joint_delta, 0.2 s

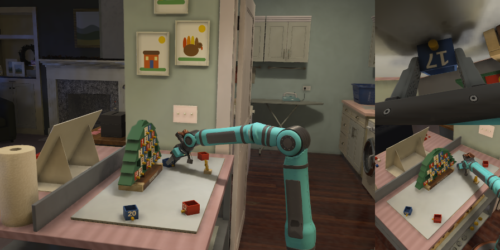R joints 20 2 101 -4 32 5, 784 -268 42, 65 -27 -71, 38 92 0, 50. Base. Camera 71 1576 638, 31 -93 -19, -95 -32 2

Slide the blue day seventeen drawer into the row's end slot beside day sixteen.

R504494497515509479494
